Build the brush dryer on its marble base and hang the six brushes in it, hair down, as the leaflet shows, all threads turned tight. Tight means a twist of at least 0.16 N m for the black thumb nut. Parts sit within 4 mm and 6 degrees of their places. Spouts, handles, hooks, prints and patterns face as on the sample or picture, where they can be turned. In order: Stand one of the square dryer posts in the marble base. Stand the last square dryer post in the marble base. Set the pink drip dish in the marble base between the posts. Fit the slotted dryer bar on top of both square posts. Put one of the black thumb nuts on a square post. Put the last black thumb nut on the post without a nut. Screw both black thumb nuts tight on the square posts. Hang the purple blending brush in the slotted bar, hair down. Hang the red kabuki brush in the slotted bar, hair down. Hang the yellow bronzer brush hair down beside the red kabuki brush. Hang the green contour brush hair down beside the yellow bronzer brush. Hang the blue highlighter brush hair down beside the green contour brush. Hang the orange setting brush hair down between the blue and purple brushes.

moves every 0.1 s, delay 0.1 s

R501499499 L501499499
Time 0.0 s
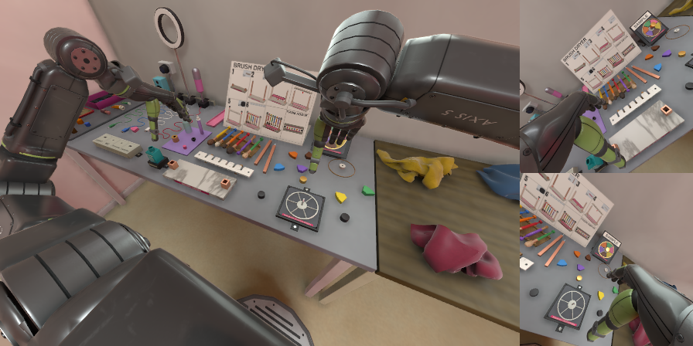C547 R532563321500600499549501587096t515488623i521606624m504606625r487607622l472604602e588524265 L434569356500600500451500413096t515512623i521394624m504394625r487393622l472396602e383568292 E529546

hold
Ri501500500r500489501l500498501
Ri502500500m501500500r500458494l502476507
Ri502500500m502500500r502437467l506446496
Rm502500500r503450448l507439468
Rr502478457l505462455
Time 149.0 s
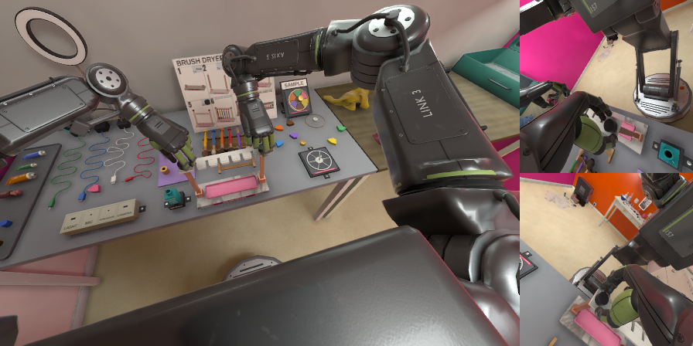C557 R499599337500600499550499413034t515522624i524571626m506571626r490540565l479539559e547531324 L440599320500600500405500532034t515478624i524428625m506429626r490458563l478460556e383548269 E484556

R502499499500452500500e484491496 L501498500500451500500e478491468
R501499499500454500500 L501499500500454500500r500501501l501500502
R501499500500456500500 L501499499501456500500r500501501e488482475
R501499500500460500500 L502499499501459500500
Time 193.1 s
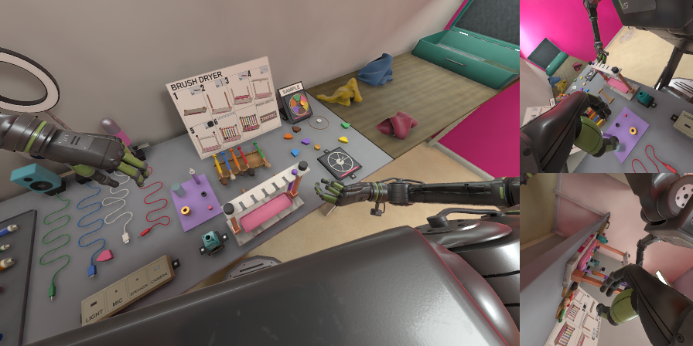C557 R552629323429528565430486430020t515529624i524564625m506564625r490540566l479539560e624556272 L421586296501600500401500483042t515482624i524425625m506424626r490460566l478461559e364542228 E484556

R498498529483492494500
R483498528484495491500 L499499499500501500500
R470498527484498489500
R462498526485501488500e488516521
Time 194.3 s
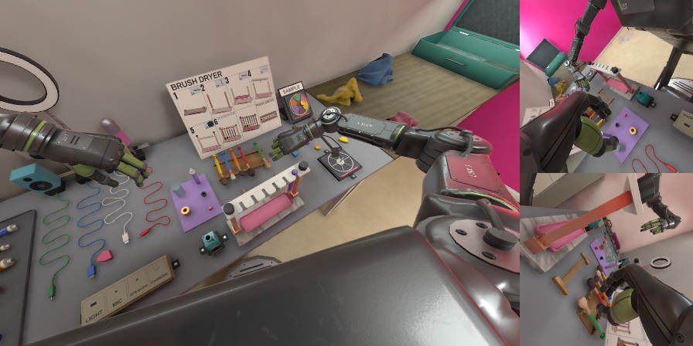C557 R510631355457588520423476442020t515529624i524564625m506564625r490540566l479539560e593573309 L421586296500600500401500484042t515482624i524425625m506424626r490460566l478461559e365542228 E484556

R459503513487505487500
R462504509487506488500
R463506506488507488500
R464511504489507488500
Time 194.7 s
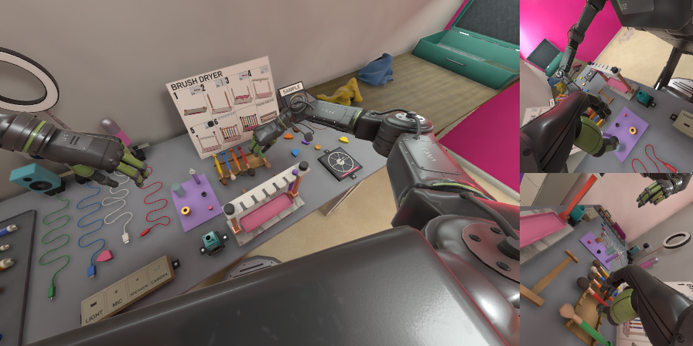C557 R494634360476597504414480453020t515529624i524564625m506564625r490540566l479539560e573571320 L421586296501600500401500484042t515482624i524425625m506424626r490460566l478461559e365542228 E484556

R467516503490506489500
R479517501493504493500
R490514500497502497500
R499507499
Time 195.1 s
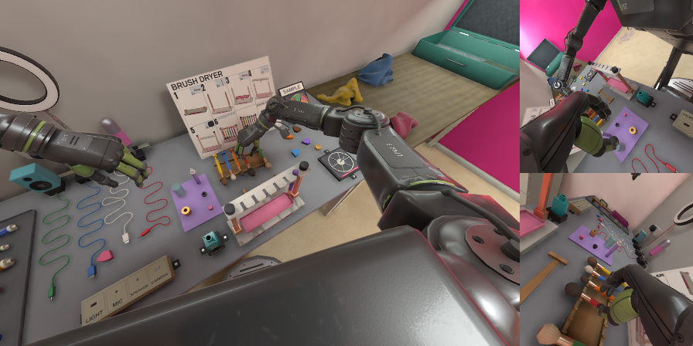C557 R484641360487599494409486460020t515529624i524564625m506564625r490540566l479539560e557574322 L421586296501600500401501484042t515482624i524425625m506424626r490460566l478461559e365542228 E484556

hold
R502499499 L502499499
hold
hold
hold
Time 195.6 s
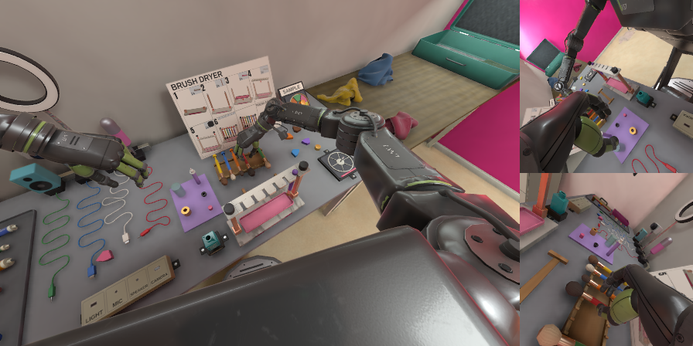C557 R484642360487599495409486460020t515529624i524564625m506564625r490540566l479539560e556574322 L421586296501600500401501484042t515482624i524425625m506424626r490460566l478461559e365542228 E484556

R501505498500501500500t500498500i500502500m500503500
R501510497500502499500
R501514497
R500514498
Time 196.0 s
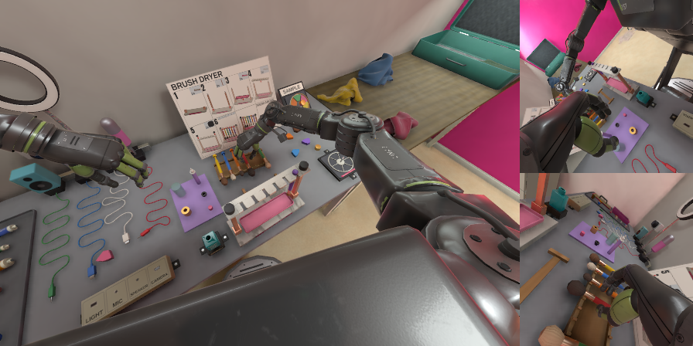C557 R484646360488599495409487462024t515527624i524566625m506567625r490540566l479539560e556576322 L421586296501600500401501484042t515482624i524425625m506424626r490460566l478461559e365542228 E484556

R500511498
R500507499
hold
hold
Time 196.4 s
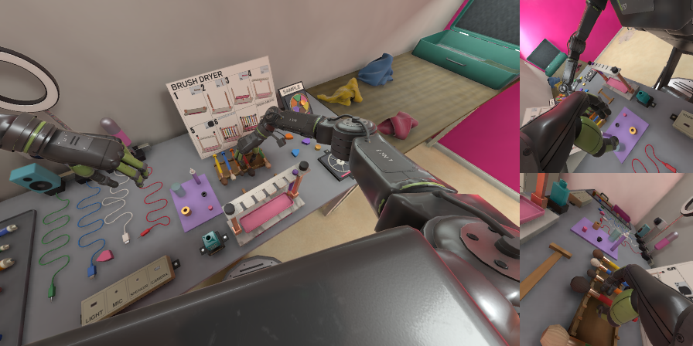C557 R483650360488599495408487462025t515527624i524566625m506567625r490540566l479539560e554578321 L421586296501600500401501484042t515482624i524425625m506424626r490460566l478461559e365542228 E484556

hold
hold
hold
R502499499
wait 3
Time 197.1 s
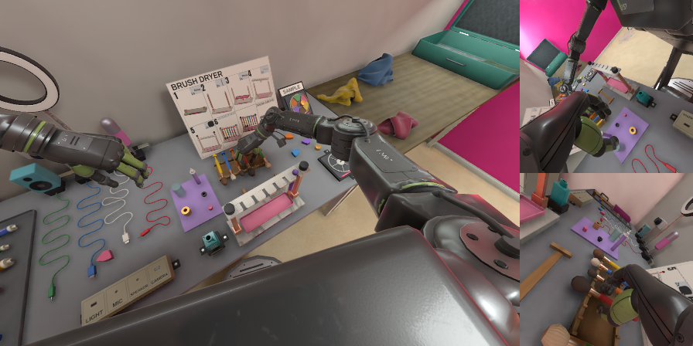C557 R484650360488599495409487462025t515527624i524566625m506567625r490540566l479539560e554578321 L421586296501600500401501484042t515482624i524425625m506424626r490460566l478461559e365542228 E484556

R501498499500501500500t500504500i500497500m500496500
hold
Rt500504500i500497500m500496500
Rt500503500i500497500m500496500
Rt500503500i500497500m500496500
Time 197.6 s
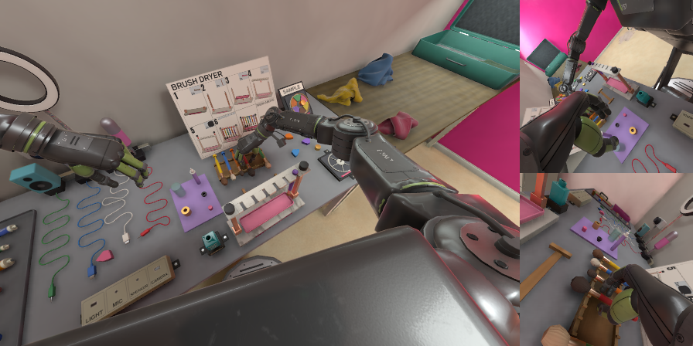C557 R484650360488599495408487463017t515531624i524563625m506563625r490540566l479539560e554578321 L421586296501600500401501484042t515482624i524425625m506424626r490460566l478461559e365542228 E484556

Rt500503500i500496500m500496500
Rt500503500i500496500m500496500
Rt500503500i500496500m500501500
Rt500499500i500500501m500499500
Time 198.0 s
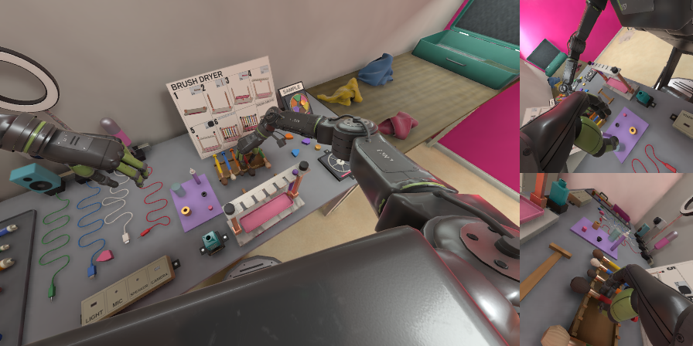C557 R484650360488599495408487463011t515533624i524559625m506560625r490540566l479539560e555578321 L421586296501600500401501484042t515482624i524425625m506424626r490460566l478461559e365542228 E484556

Rt500504499i499499500m500497499r500500499l500500499
Rt501509497i499496498m500494498r500500497l500500497
R501492499t501513496i499494497m500494497l501500497
R501484499501499500500r500500497
R502478499m499494497r500500497l501501497
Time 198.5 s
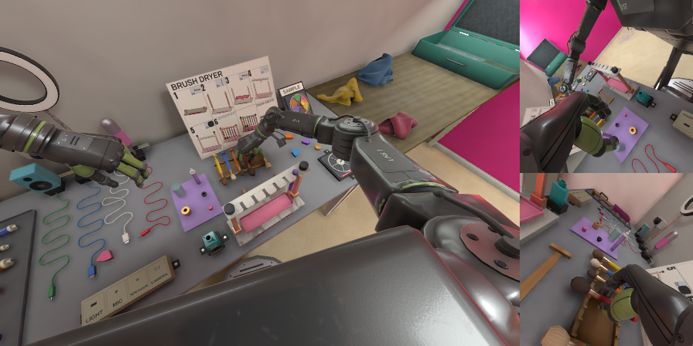C557 R484649359488599495408487463009t515535624i524558625m507559625r490540563l479539557e555577321 L421586296501600500401501484042t515482624i524425625m506424626r490460566l478461559e365542228 E484556

R501474498500499501500m499494498
R502470497500498502500r500500497l500500498
R504467494501496504500r500500497l500500498
R508463488503495507500
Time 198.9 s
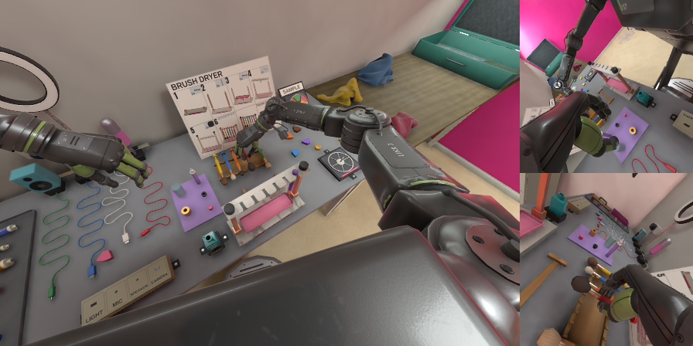C557 R484636359486599496410486460009t515535624i524558625m506558625r490540560l479540554e562570323 L421586296501600500401501484042t515482624i524425625m506424626r490460566l478461559e365542228 E484556

R510460482505493510500
R513458478506492512500r500501498l500501498
R515458475507491514500
R515458475507490515500
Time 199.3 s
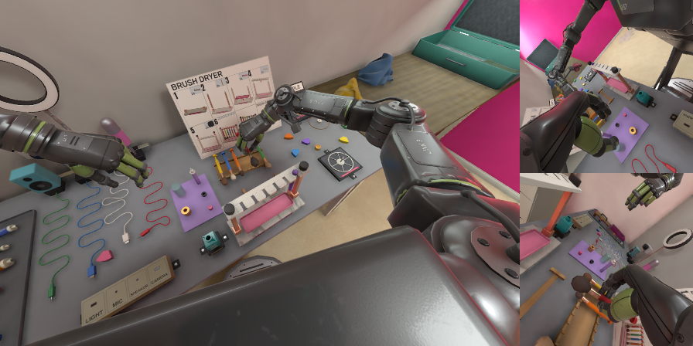C557 R487621352474597501416478451009t515535624i524558625m506558625r491540558l479540553e574566320 L421586295501600500401501484042t515482624i524425625m506424626r490460566l478461559e365542228 E484556

R514459475506490515500r499502499l500501499
R514459475506490514500
R514459475507490514500
R515460474507490514500e524494485
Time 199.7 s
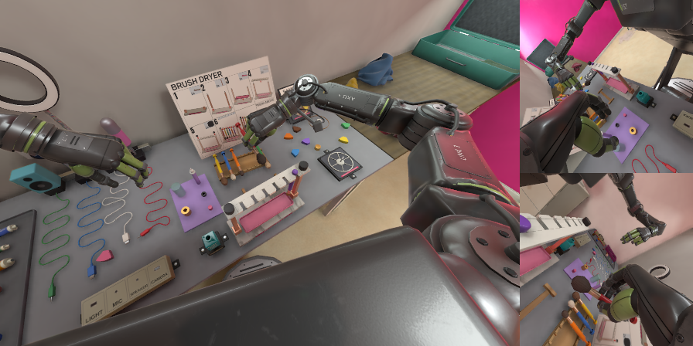C557 R492603342453588506430467436009t515535624i524558625m506558625r490542556l478541551e589564314 L421586296501600500401501484042t515482624i524425625m506424626r490460566l478461559e365542228 E484556

R516463473507489514500e522493485
R520468470507488512500
R524473467507487511500
R528479464508487510500
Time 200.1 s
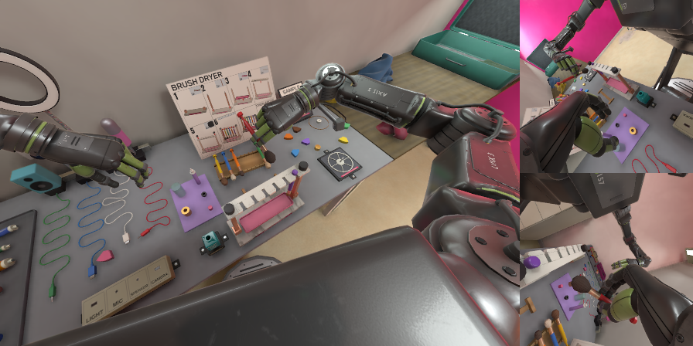C557 R500586329434575506451463421009t515535624i524558625m506558625r490542556l478542551e603561304 L421586296501600500401501484042t515482624i524425625m506424626r490460566l478461559e365542228 E484556

R530485462509486509500
R530494460510487509500
R527502459510489510500
R519516460511492511500
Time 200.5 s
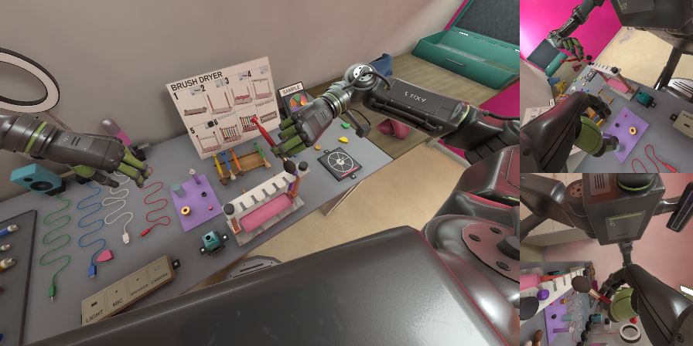C557 R511581314425566503470469410009t515535624i524558625m506558625r490542556l478542551e612559295 L421586296501600500401501484042t515482624i524425625m506424626r490460566l478461559e365542228 E484556

R510530462511496513500
R503540465510499514500
R499545468510501515500
R497547470511502515500
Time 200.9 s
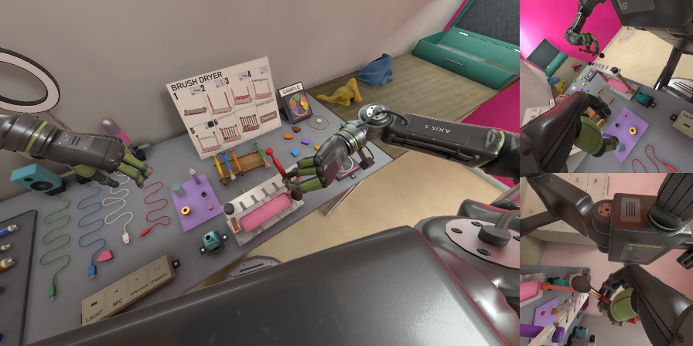C557 R515594297412547508481481404009t515535624i524558625m506558625r490542556l478542551e621557279 L421586296501600500401500484042t515482624i524425625m506424626r490460566l478461559e365542229 E484556

R496546470511503515500
R491543472511504514500
R485540474510506514500
R476534480509509513500e490533508
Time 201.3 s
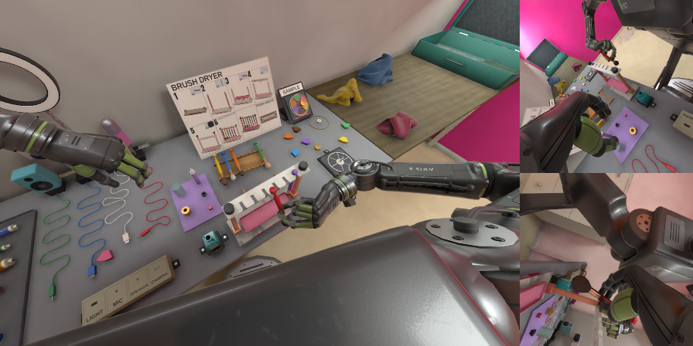C557 R511613285405524519478492403009t515535624i524558625m506558625r490542556l478542551e620564278 L421586296501600500401500484042t515482624i524425625m506424626r490460566l478461559e365542229 E484556

R469528485508511512500
R465521492507511510500
R465516499506510509500
R474508504504507506500
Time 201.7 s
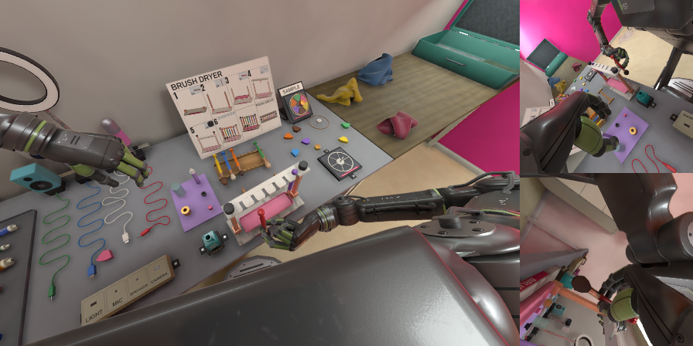C557 R498623281407505536464496407009t515535624i524558625m506558625r490542556l478542551e613583280 L421586296501600500401500484042t515482624i524425625m506424626r490460566l478461559e365542229 E484556

R485503506t500512496i499495499r500501500
R495500504501501500500
R499499501
hold
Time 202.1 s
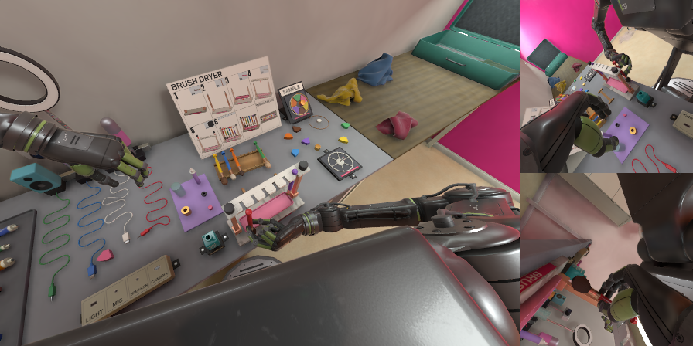C557 R492625283409501541459498409009t515535624i524558625m506558625r490543556l478542551e611587280 L421586296501600500401500484042t515482624i524425625m506424626r490460566l478461559e365542229 E484556

hold
hold
R499499503501500500500
R497499506502500501500
R495499508502500501500
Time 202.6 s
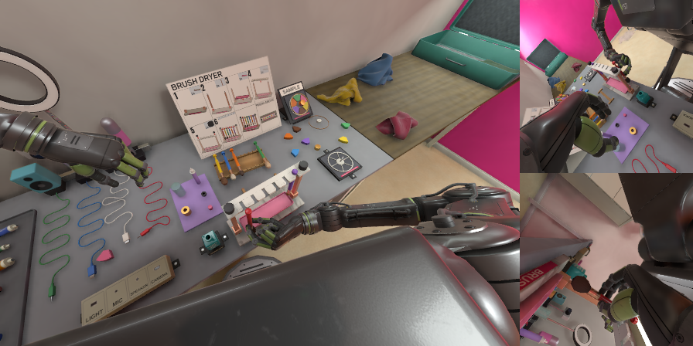C557 R491625285409500541459499409008t515535624i524558625m506558625r490543556l478542551e610587280 L421586296501600500401500484042t515482624i524425625m506424626r490460566l478461559e365542229 E484556

R494498508502500500500
R494499509502500500500
R494499508
R495500507
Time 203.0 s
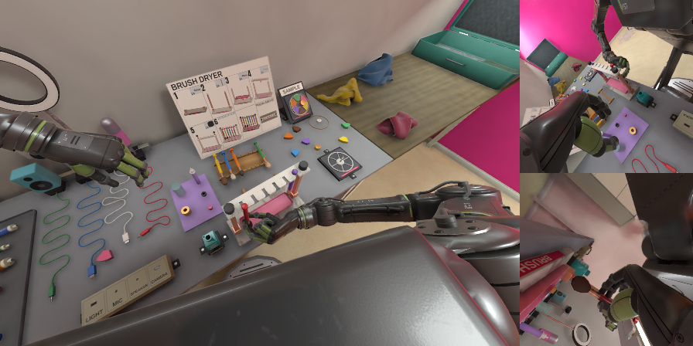C557 R489625289409498540460501409008t515535624i523558625m506558625r490543556l478542551e608589283 L421586296501600500401500484042t515482624i524425625m506424626r490460566l478461559e365542229 E484556

R496501506
R498502504
R499501502
hold
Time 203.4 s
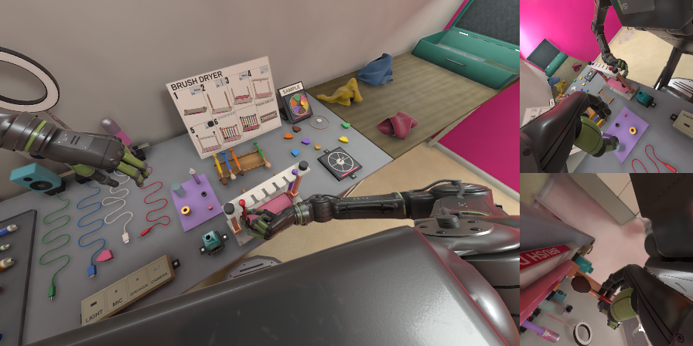C557 R487626291409498540460501409008t515535624i523558625m506558625r490543556l478542551e607590284 L421586296501600500401500484042t515482624i524425625m506424626r490460566l478461559e365542229 E484556

hold
hold
Rt500506498i500497499m500497499
R500500499499500500500t500499500i500499500m500499500
Rt500498500i500502500m500502500
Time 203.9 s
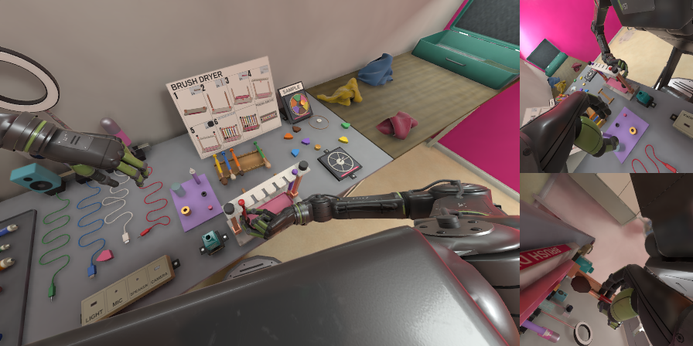C557 R487626291409499540460500409010t515534624i524558625m506559625r490543556l478542551e607590284 L421586296501600500401500484042t515482624i524425625m506424626r490460566l478461559e365542229 E484556

R501499499501500500500t500496500i500505500m500504500
Rm500504500
Rt500499500m500504500r500499501l500499501
Rt500499500i500502500r500500503
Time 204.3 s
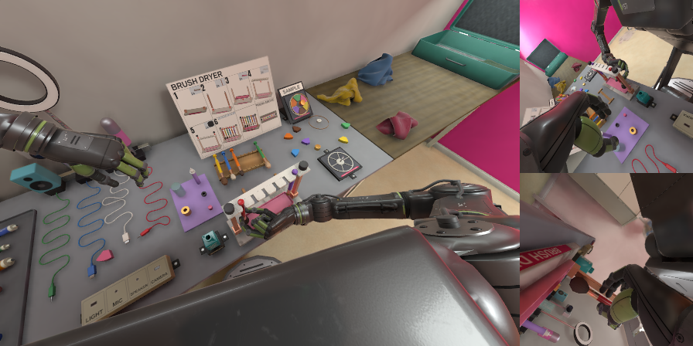C557 R487626291409498540460501409018t515530624i524563625m506563625r490543556l478541551e607590284 L421586296501600500401500484042t515482624i524425625m506424626r490460566l478461559e365542229 E484556

Rr500499504l501498505
Rr500497505l501499504
Rr500498506
Rl500500502
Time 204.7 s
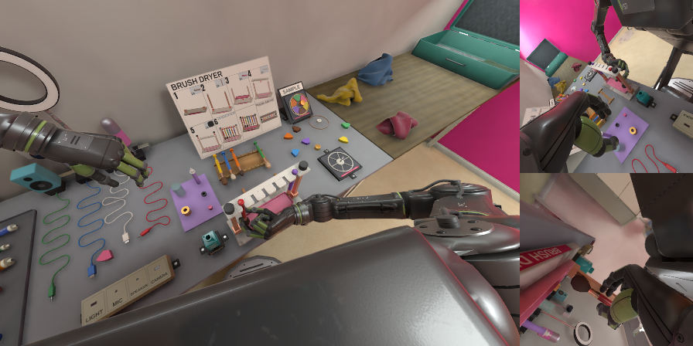C557 R487626291409498540460501409019t515530624i524564625m506564625r490540561l479540555e607590284 L421586296501600500401500484042t515482624i524425625m506424626r490460566l478461559e365542229 E484556

Rr500501503
R503499498r500500502l500500502
R511499495
R520498491l500500502
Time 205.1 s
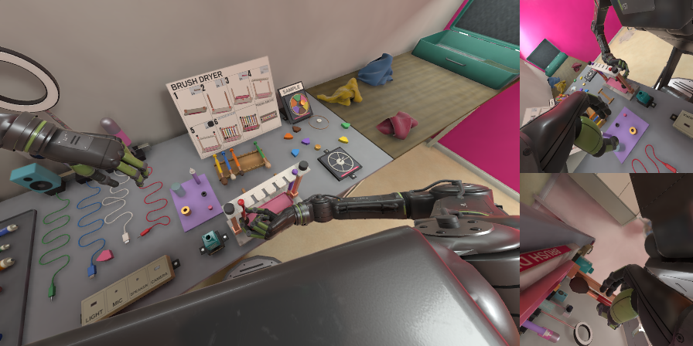C557 R488626290409498540460501409019t515530624i524564625m506564625r490540565l478540557e607590284 L421586296501600500401501484042t515482624i524425625m506424626r490460566l478461559e365542229 E484556

R529496487499499499500
R534491486497496496500
R536484487494493492500l501500501
R533476492491492489500
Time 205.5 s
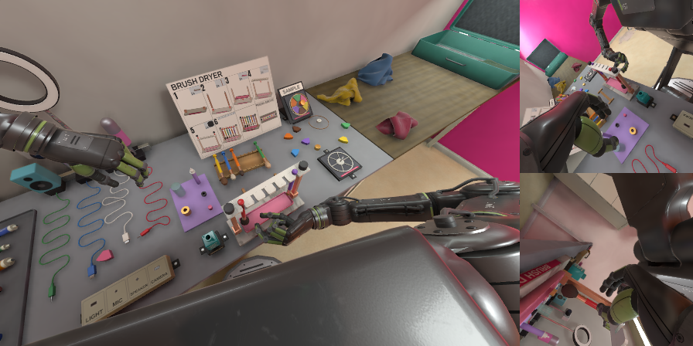C557 R503622285407506535465499407020t515530624i524564625m506564625r490540566l478539559e617576279 L421586296501600500401500484042t515482624i524425625m506424626r490460566l478461559e365542229 E484556

R526469500490493488500
R518464507489493487500
R511460515489495486500
R506457521488497486500
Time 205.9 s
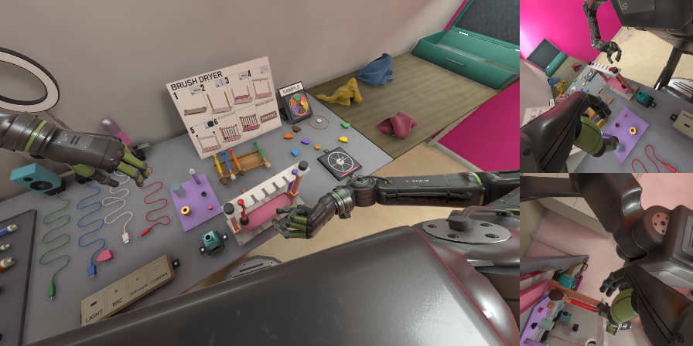C557 R511608287407529523473490404020t515530624i524564625m506564625r490540566l479539559e622559276 L421586296501600500401500484042t515482624i524425625m506424626r490460566l478461559e365542229 E484556

R503456524488498486500
R501456526488498486500
R499457528487499486500
R494463528487501486500
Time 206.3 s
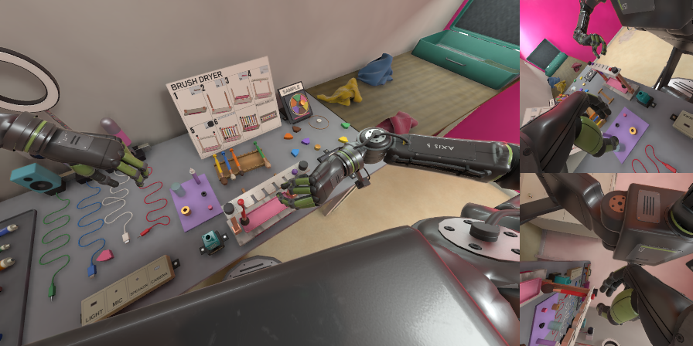C557 R512591298416552513472479406020t515530624i524564625m506564625r490540566l479539559e621556280 L421586296500600500401500484042t515482624i524425625m506424626r490460566l478461559e365542229 E484556

R485473529487504487500
R476486531487507489500e476510538
R467499531487510490500e472509539
R462509530489512491500
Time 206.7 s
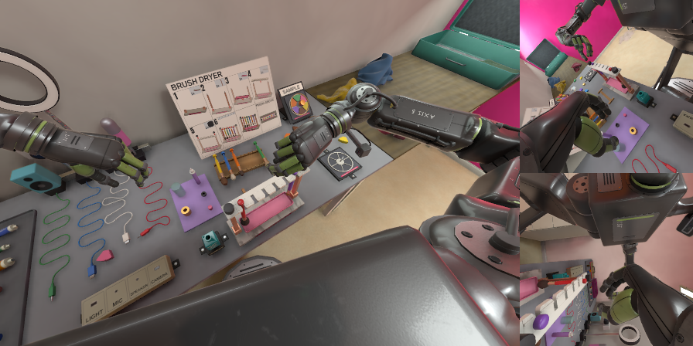C557 R505585309426567509462469413020t515530624i524564625m506564625r490540566l479539559e614560291 L421586296500600500401500484042t515482624i524425625m506424626r490460566l478461559e365542229 E484556

R461515529490513491500
R462520527491513490500
R464526526492512488500
R466531525493511486500
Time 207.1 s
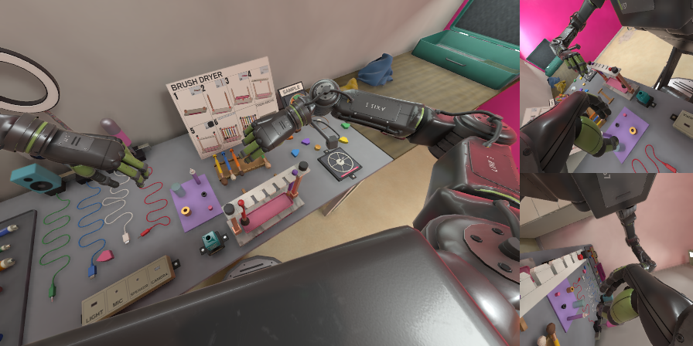C557 R487594324441580510440465428020t515530624i524564625m506564625r490540566l479539559e596564309 L421586296501600500401500484042t515482624i524425625m506424626r490460566l478461559e365542228 E484556

R468534524494510485500
R470536522494510485500
R471538521495510485500
R472539522495509485500
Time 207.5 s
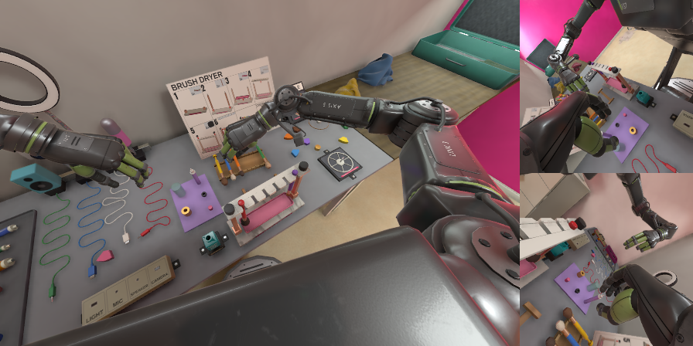C557 R474610334462592508424474441020t515530624i524564625m506564625r490540566l479539559e578564320 L421587296501600500401500484042t515482624i524425625m506424626r490460566l478461559e365542228 E484556

R472538522495509485500
R472538522495509484500
R472538521495509485500
R475537520495508487500
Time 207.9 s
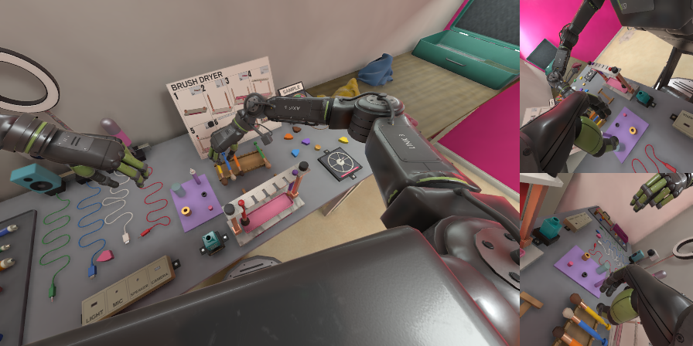C557 R464625343482598504414486451020t515530624i524564625m506564625r490540566l479539559e561565324 L421586296501600500401500484042t515482624i524425625m506424626r490460566l478461559e365542228 E484556

R480536516496507489500
R486532511498505492500
R493524505499503495500
R499515502
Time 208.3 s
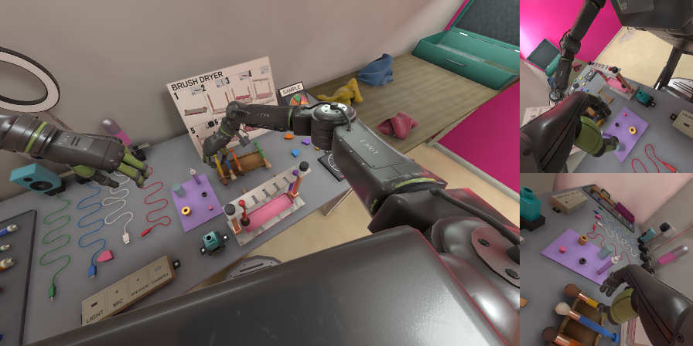C557 R456640349498600499408498460020t515530624i524564625m506564625r490540566l479539559e537571323 L421587295501600500401501484042t515482624i524425625m506424626r490460566l478461559e365542228 E484556

hold
R502501499
R501499499
hold
hold
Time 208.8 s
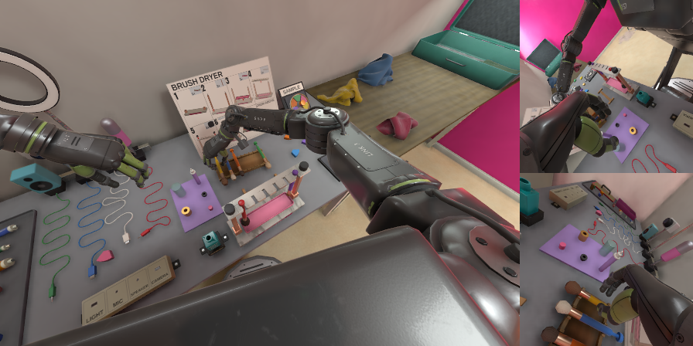C557 R456642350498600499408498461020t515530624i524564625m506564625r490540566l479539559e536572322 L421586296501600500401501484042t515482624i524425625m506424626r490460566l478461559e365542228 E484556

hold
R501505498t500497500i500502500m500503500
R502511498
R502514499501499500500i500502500m500502500
R501513499
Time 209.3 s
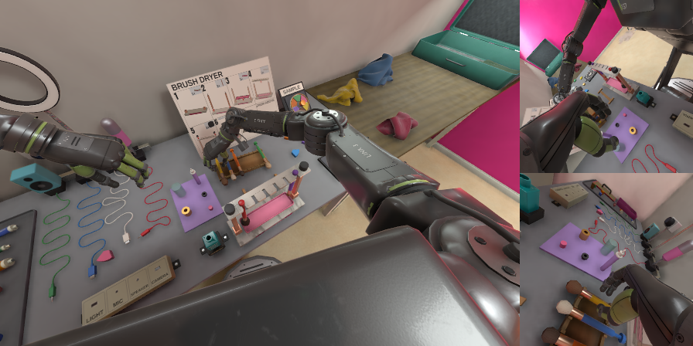C557 R456646349498600499408498460024t515527624i524566625m506567625r490540566l479539559e535574321 L421587296501600500401501484042t515482624i524425625m506424626r490460566l478461559e365542228 E484556

R500511499500500500500
R501508499
hold
hold
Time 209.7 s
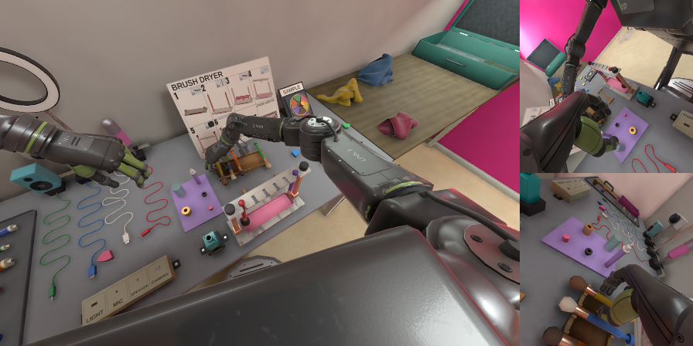C557 R456650349498600499408498460025t515527624i524567625m506567625r490540566l479539559e533577320 L421587296501600500401501484042t515482624i524425625m506424626r490460566l478461559e365542228 E484556

hold
Rt500504500i500495500m500495500
R501499499500501500500
Rt500504500i500495500m500495500
R502499499500500500500t500503500i500495500m500495500
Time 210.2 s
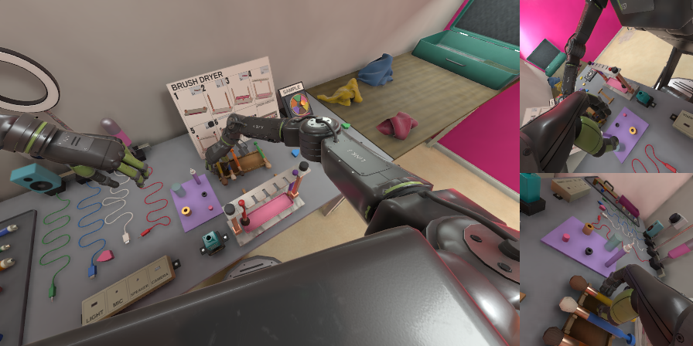C557 R456650349498600499408498460019t515530624i524563625m506563626r490540566l479539559e534577320 L421586296501600500401501484042t515482624i524425625m506424626r490460566l478461559e365542228 E484556

R502499499500499500500t500503500i500495500m500495500
Rt500503500i500495500m500494500
Rt500503501i500494500m500494500
Rt500503499i499498499m500498499
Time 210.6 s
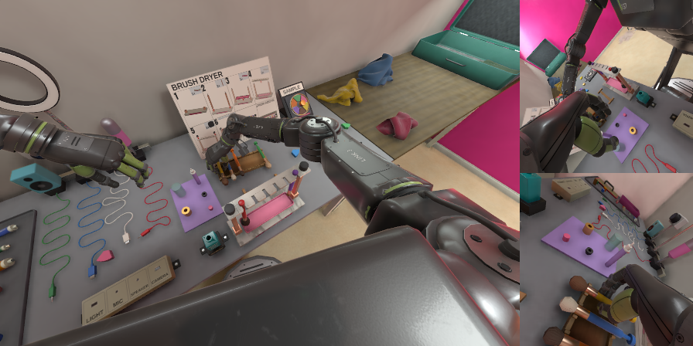C557 R456650349499600499408498460011t515532624i524558626m506558626r490540566l479539559e533577320 L421587296501600500401501484042t515482624i524425625m506424626r490460566l478461559e365542228 E484556

Rt501509497i499497498m500497497r500500497l500500498
Rt501514495i499496498m500496497
R501497500i499495498r500500497l501500497
R501491499i499493498m499494497r500500497
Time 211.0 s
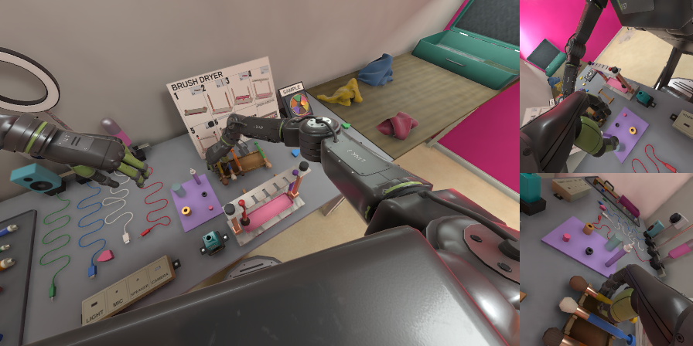C557 R456651349499600499408498460009t515534624i524557625m507557625r490540563l479540558e533577320 L421587296501600500401501484042t515482624i524425625m506424626r490460566l478461559e365542228 E484556

R501483499m499493497r500500497l501500498
R504475498501499502500r500500497l500500498
R508469496502499503500
R516463493503497507500r500501497l500500498
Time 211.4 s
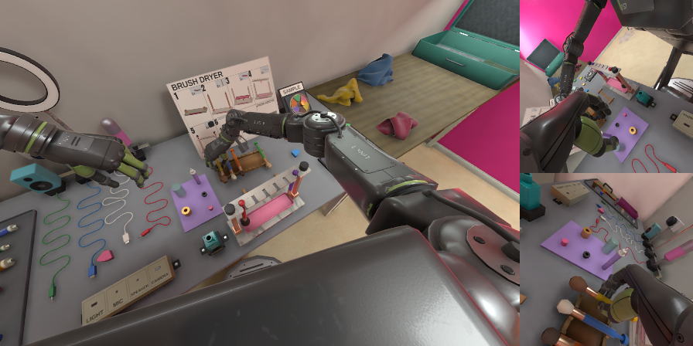C557 R457643349497600500409497459008t515534624i524557625m506557625r490540560l479540555e540571323 L422587296501600500401501484042t515482624i524425625m506424626r490460566l478461559e365542228 E484556

R523460489504495510500
R530458487505494514500r500501498l500501498
R533458485506493516500
R535458484506492516500r499501498l500501498
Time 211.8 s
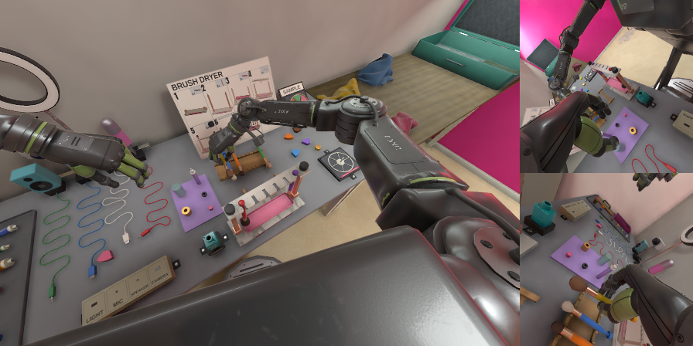C557 R466625345480598507413486452008t515534624i524557625m506557625r490541558l479540553e564565323 L421586296501600500401501484042t515482624i524425625m506424626r490460566l478461559e365542228 E484556

R535458484506492516500
R534458484507492517500
R534459483507492517500m500494498r500502499l500501499
R534459482507492516500
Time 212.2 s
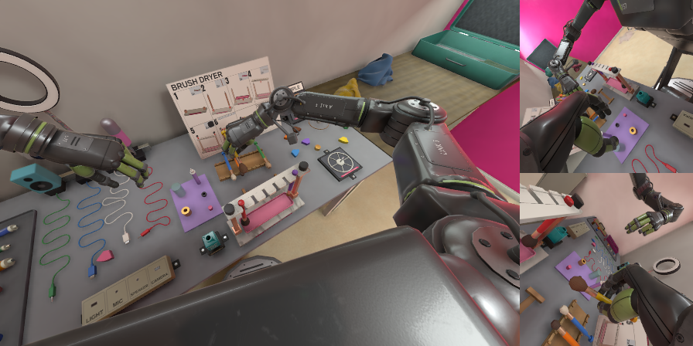C557 R478609339459590513423473442008t515534624i524557625m506557625r490541556l478541551e582565318 L421586296501600500401501484042t515482624i524425625m506424626r490460566l478461559e365542228 E484556

R534460481507492516500
R533461478508492516500
R533462476509492516500
R532466474509492515500
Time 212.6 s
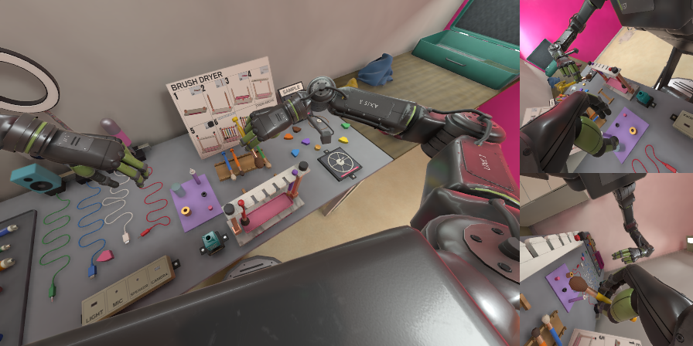C557 R491591331437576518438464430008t515534624i524557625m507557626r490543555l478542550e600564306 L421586296501600500401501484042t515482624i524425625m506424626r490460566l478461559e365542228 E484556

R531472471509493515500
R529485466510493515500
R528499461511493515500
R525514457511493514500
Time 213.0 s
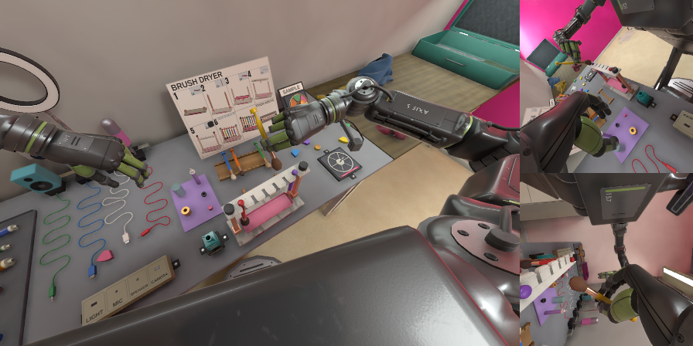C557 R504579319420557520454464419008t515534624i524557625m507557626r490543555l478542550e614561291 L421586296501600500401501484042t515482624i524425625m506424626r490460566l478461559e365542228 E484556

R521525455511494513500
R516533456512496512500t502512497m499494497
R509538460513497512500
R499543467515499511500
